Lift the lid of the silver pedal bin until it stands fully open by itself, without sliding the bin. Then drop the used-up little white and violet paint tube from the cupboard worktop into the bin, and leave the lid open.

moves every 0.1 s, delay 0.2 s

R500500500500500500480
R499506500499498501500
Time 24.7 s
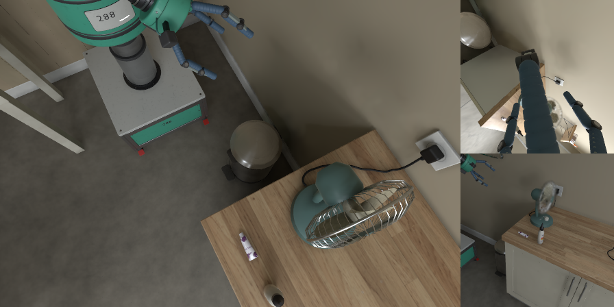C572 R504644360574567492544460580128e410491430

R498517499497495502461
R496530497494492503500
R495541496492489504460
R494549496491487505460
R493553496490486504460
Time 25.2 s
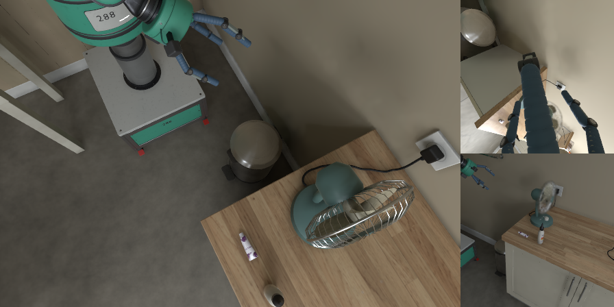C572 R503656359572569496536468588095e415497421

R492555496489485503471
R492555496488485503500
R493555496488486503500
R493554496488486502500
R493555495488486501500
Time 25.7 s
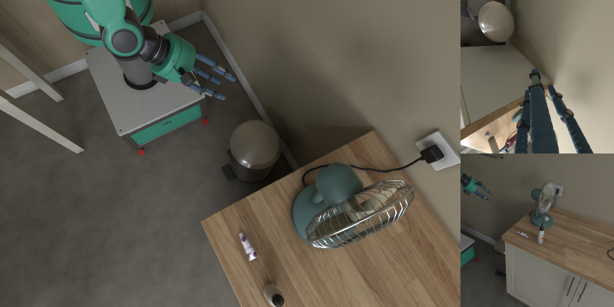C572 R499686357568573501510489599050e424514400

R493555495488486501500
R493554496488486500500
R493555495488486500500
R492555495487487500500
R493554495487487500500
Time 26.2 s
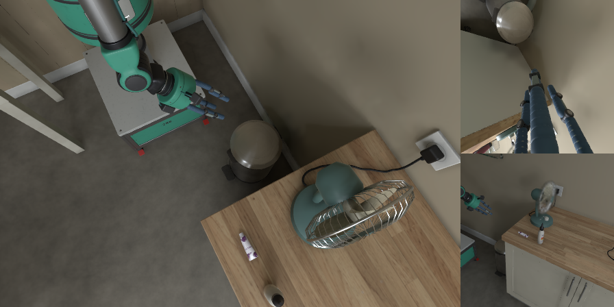C572 R495716354567574505482510598050e430539384

R493554495487487499500
R493554495487487499500
R493555495487487499500
R494554494486487499500
R493554495486487499500
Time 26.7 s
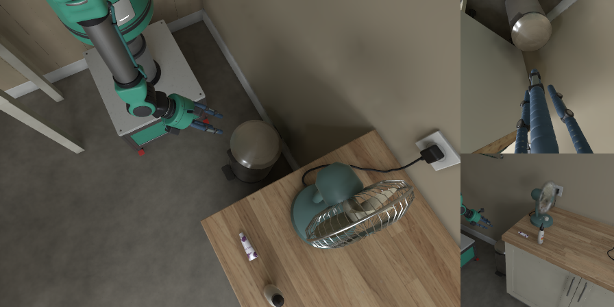C572 R492746352567574505458532585050e431567372

R493554495486488498500
R493554494486488498500
R493554494486488498500
R494554494485488499500
R494555494485489499500
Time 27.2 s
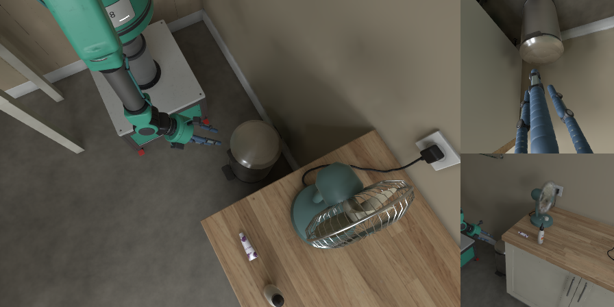C572 R488776349569572505441553561050e429597366

R493554494485489498500
R493554494485489498500
R494554494485489499500
R493555494485489499500
R493552494485490499500
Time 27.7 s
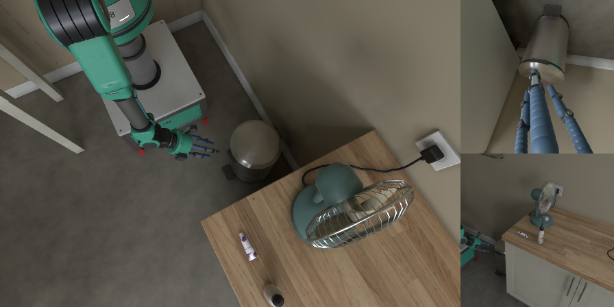C572 R485806346571570502433568530050e425628365

R494548495486491499500
R496539495489493499500
R496528495492495500500
R498516497494497500500e496518512
hold
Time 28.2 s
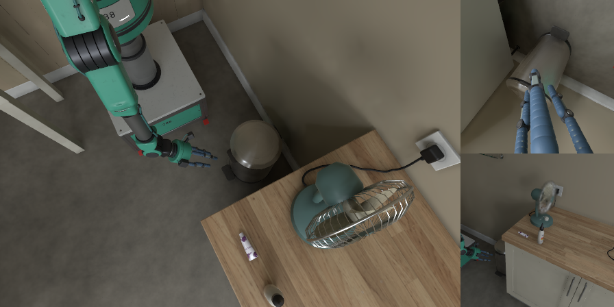C572 R482829344573568500432573504050e421654367

hold
R500499498
hold
R504505501
R511511502
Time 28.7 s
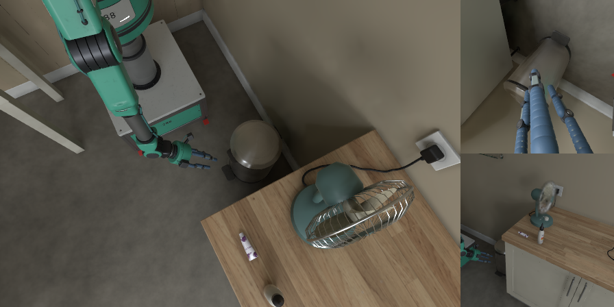C572 R482831344573568499432573501050e420656370

R518520503
R524526502
R525526505
R523519506
R519511507
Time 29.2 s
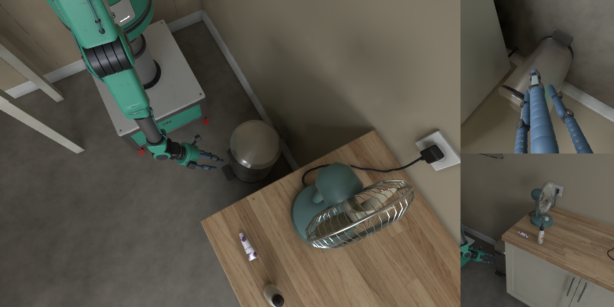C572 R492842345573568499432573501050e427667373

R517504508
R512494505500500500500
R505486502
R501478500
R501473501
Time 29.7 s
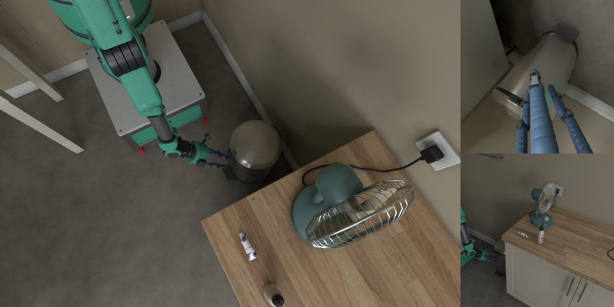C572 R499842348573568499432573501050e432667376

R505465502
R508459504
R511457506500499500500
R513458507
R517459509
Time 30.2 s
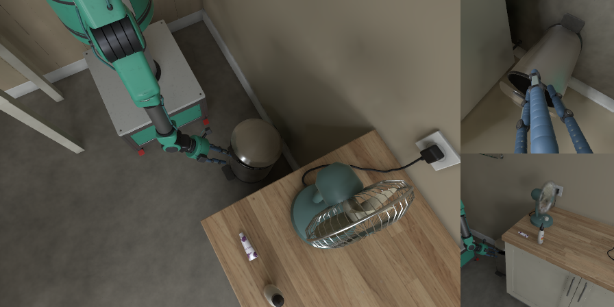C572 R502823350573569499431573501048e435648377

R520459511
R523461513
R525463514
R527465514
R529467514
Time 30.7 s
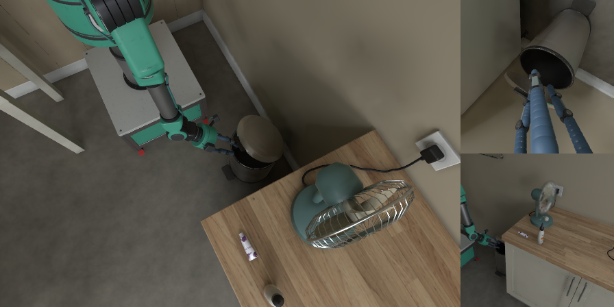C572 R512801355573569499431573501046e441627383

R531469516
R533471516
R534473517
R535476518
R537479518
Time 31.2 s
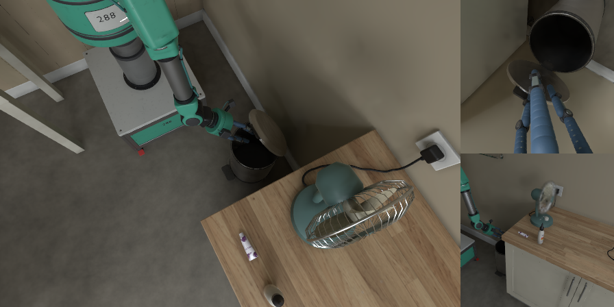C572 R529785364573569499431573501047e450612393

R538482519
R536485518
R534489517
R529493515
R523496513
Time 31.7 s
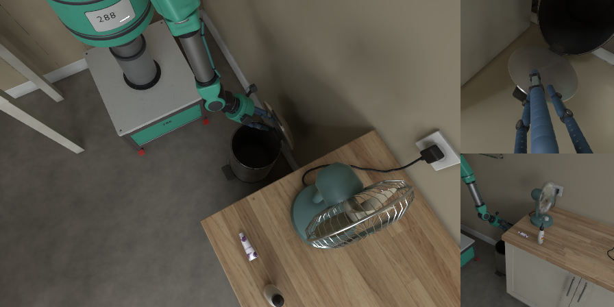C572 R548776373573569499431573501048e460606403

R519497510
R517498508
R512498506
hold
R501499500
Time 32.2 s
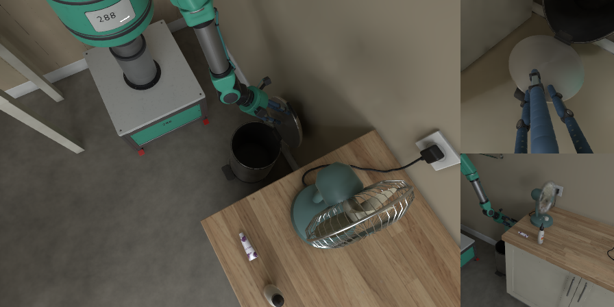C572 R558775379573569499431573501050e464606408

hold
hold
R495496498500501500500
R489489494501503501500
R481480489501505502500
R474473485501507503500
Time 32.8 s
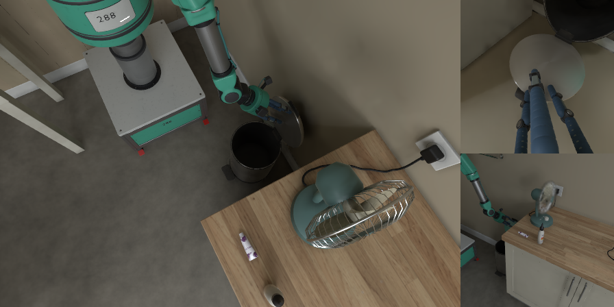C572 R557774378573569499432573502050e463604408

R470467482501508503500
R470463479502509503500
R470461477502509503500
R473459475501509503500
R476459474501510504500
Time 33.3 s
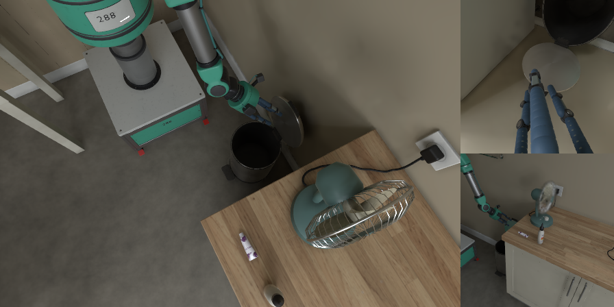C572 R543757369569572490429570514050e452584408

R479458474501510504500
R480457473501510503500
R480457473501510503500
R481457472501510503500
R481456472501509503500
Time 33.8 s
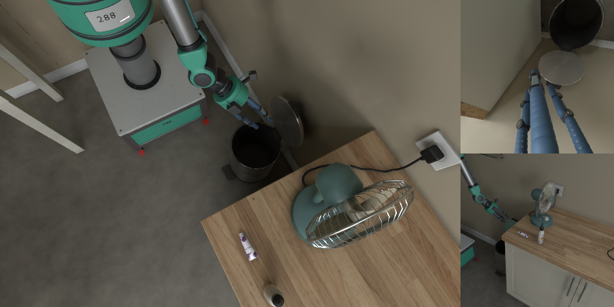C572 R530734355563575480430566528050e441563411

R481456472501510502500
R481456472501510502500
R481457472501510502500
R481457471500510502500
R482458469500510502500
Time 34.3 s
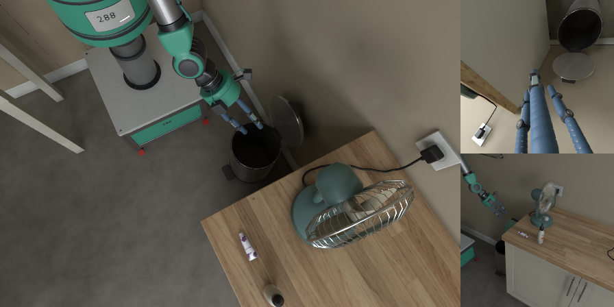C572 R520711340556577471434563541050e433544413

R483460466500510502500
R484463462500511502500
R485465460500511502500
R488470456500510502500
R489474452500510501500
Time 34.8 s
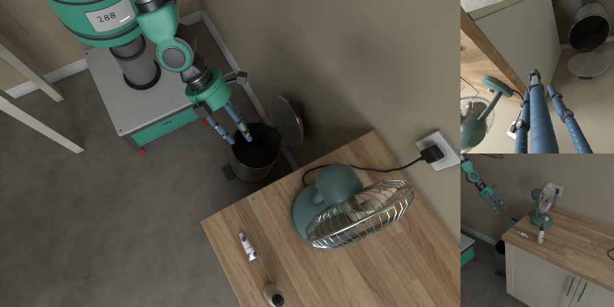C572 R511689322548578461442562553050e428528412

R491478450499510501500
R494483448499510501500
R497488447499511501500
R498491445498511500500
R499494447498510500500
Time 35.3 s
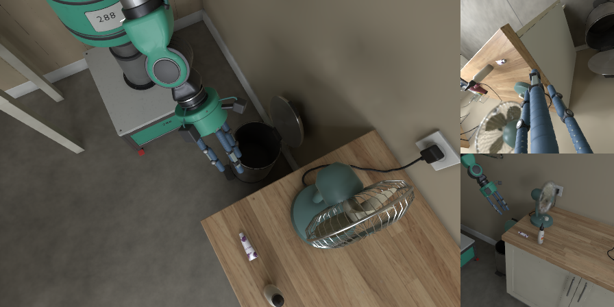C572 R506678296539579453451561562050e432522398

R500496451498509500500
R501497460498507500500
R500497472499505500500e503512490
R501498482499504500500e501510496
Re500507500
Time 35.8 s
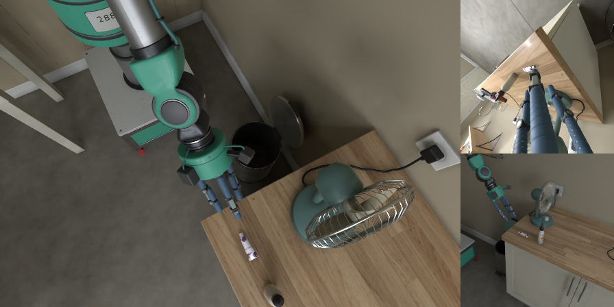C572 R506676271531578446461562568050e436526387

hold
hold
hold
hold
R504506494500500500491
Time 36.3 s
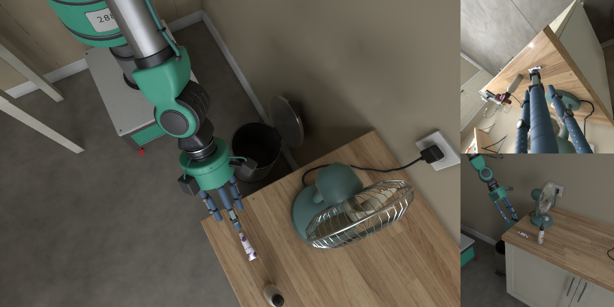C572 R506675268530578445463563569050e437528387

R508513487
R511522481
R513524478
R513524478
R512522480
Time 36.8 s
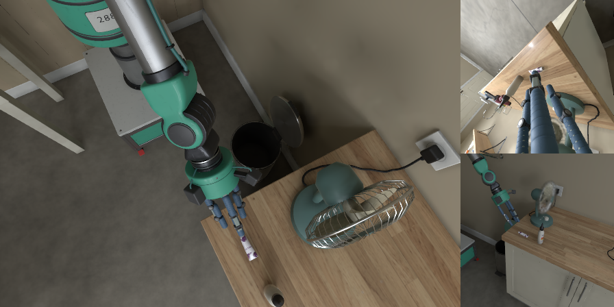C572 R510682262530578445463562569041e442536379

R509517484
R507515488
R506512490
R504510492
R502506494
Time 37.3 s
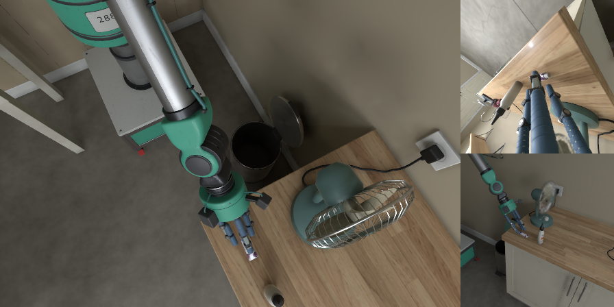C572 R515693254529578445463562569041e446546371

hold
R500498500
hold
hold
R500502500
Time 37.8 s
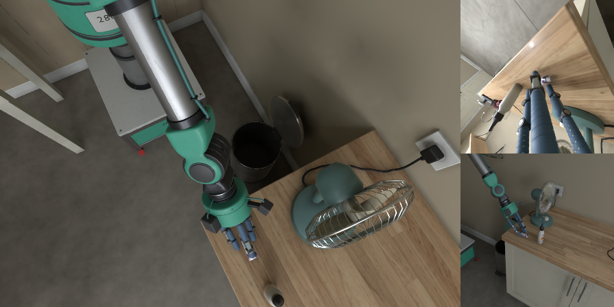C572 R516695252530578445463563569041e447548370

R500503501499499500491
R500504502
R499504502500500500477
hold
R499505502
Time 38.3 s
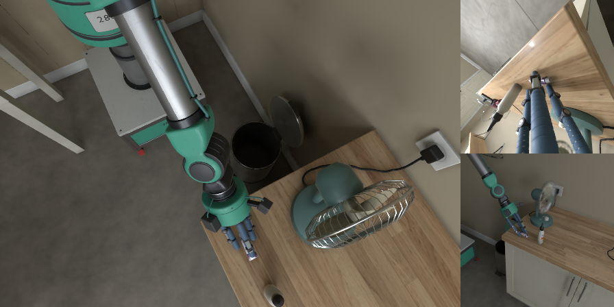C572 R516696252530577444463564568041e446550371

hold
R499500501
R498494504
R496485507500500500505
R495475510
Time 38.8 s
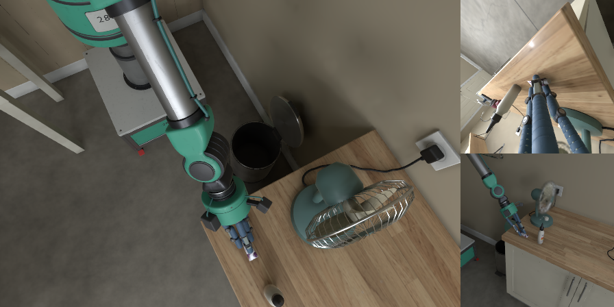C572 R516697253530578445463563568023e446549372

R493471512
R494473512
R495478510
R497489506
R499496502
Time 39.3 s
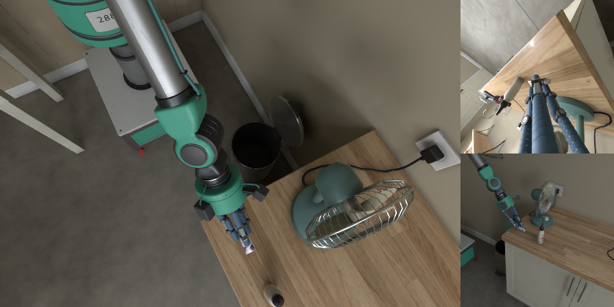C572 R513684258530577444463564568023e442537378

hold
hold
hold
hold
hold
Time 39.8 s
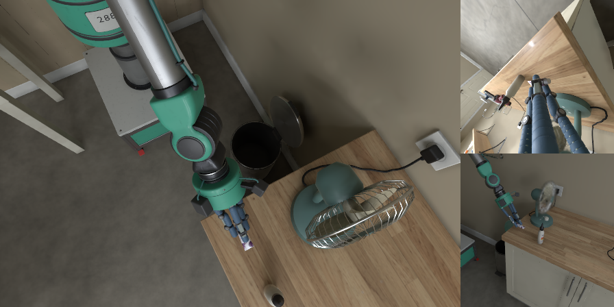C572 R512682259530578444463563568023e442535378

hold
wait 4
R499498510501499500500
R497496522501497500500
R496494535502495500500
R495494544503494500500
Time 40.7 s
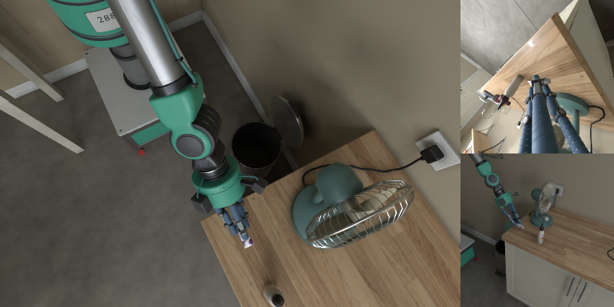C572 R512681263531578446462563568023e441533380

R495496550503493500500
R495496554503492500500
R495499555503492500500
R496504555503492500500
R498509556503492500500e495489519
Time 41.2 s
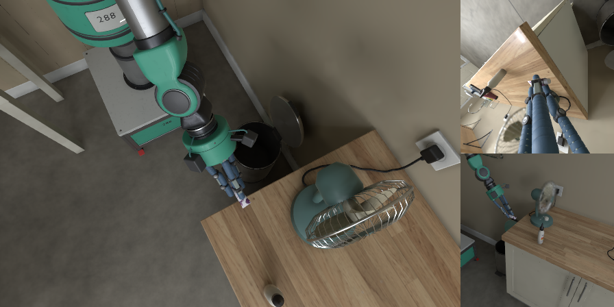C572 R509679289538580453453560565023e436522393

R500515553503492500500
R502524550503492500500
R503529547502492500500
R505535541502493500500
R507540537502493499500
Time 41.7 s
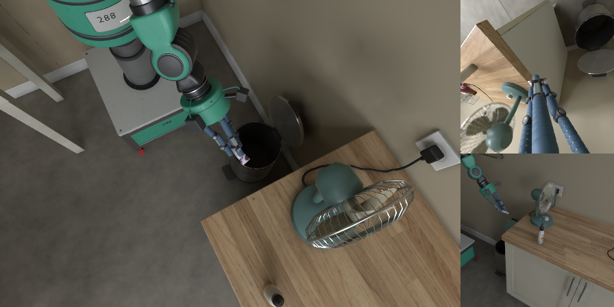C572 R509688317544581461444558560023e433523404

R508543531502493499500e511526494
R509545527501493499500
R510548523501493499500
R510548521501493499500
R510549519500493499500
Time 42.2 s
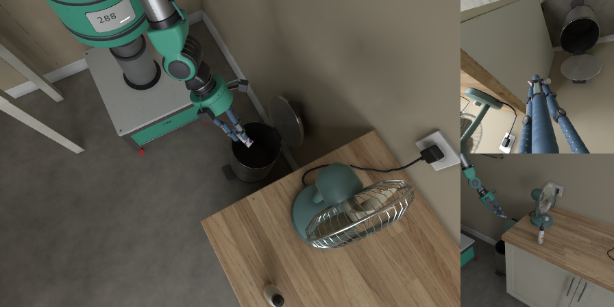C572 R514712333548582469437557553023e439539403

R510550520500493499500e517538489
R510549520500493499500
R511550518500494499500
R510548518500494499500
R509549518499494499500
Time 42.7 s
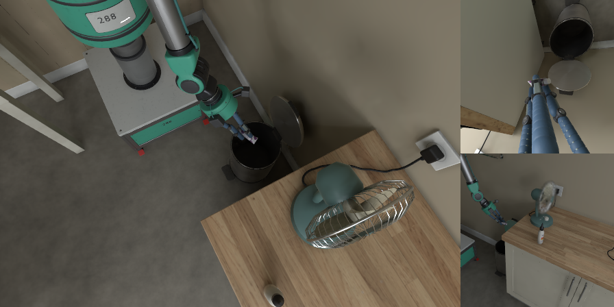C572 R520739344552582477432557546023e448560397

R510550517499494499500
R509550517499494499500
R509550515499494499500
R509551514499494499500
R509551513499494499500
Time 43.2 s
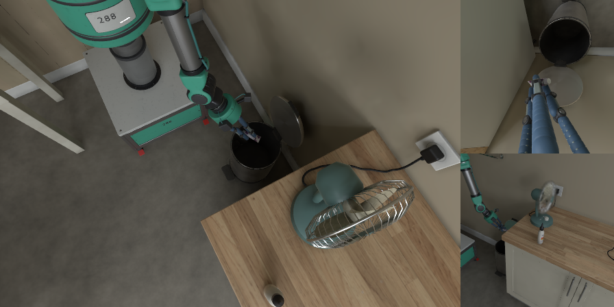C572 R525766353556581482427558537023e456584394

R508551512499495500500
R508551511498495500500
R508551510498495499500
R507552508498495499500
R507552507498495500500
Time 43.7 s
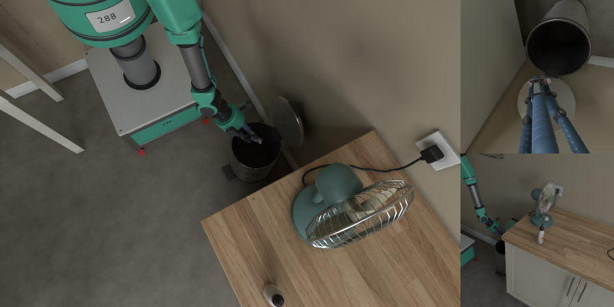C572 R530794360557581486424559528023e463611393

R507553506498495500500
R506552506497496500500
R506548505497496499500
R505542503497497500500
R503533501498498500500
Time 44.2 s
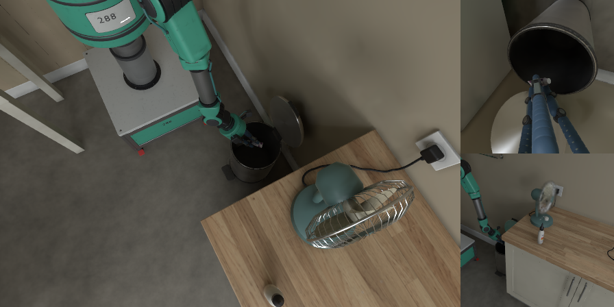C572 R533822363559580489422560518023e466639393

R502523501499498500500
R501511500e487518513
R500503499
hold
R501500499
